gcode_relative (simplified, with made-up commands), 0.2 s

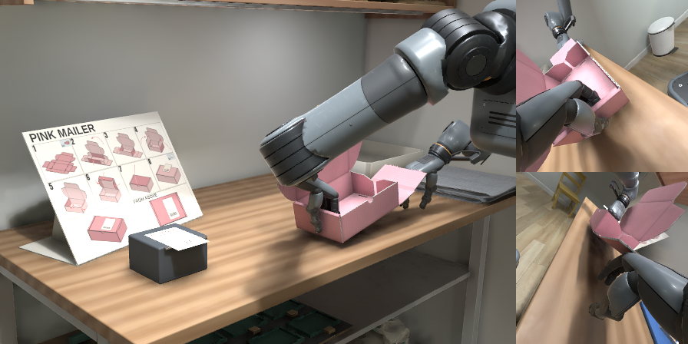R 595 -179 834, 8 17 -98, 3 99 17, 48, tips 17 15 124, 26 79 125, 6 79 124, -15 79 121. L 513 169 838, 0 1 -100, -18 98 1, 4, tips 17 -42 122, 25 -64 123, 6 -63 122, -14 -61 120. Base. Camera -636 923 1292, 87 -44 -23, -45 -89 1

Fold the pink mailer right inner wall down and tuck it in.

T1 G91 G1 X-0.4 Y6.1 Z2.2 A0.0 B0.5 C1.2 S47.7
T2 G91 G1 X-1.8 Y-1.2 Z-15.8 A6.4 B1.1 C-0.3 S0.0
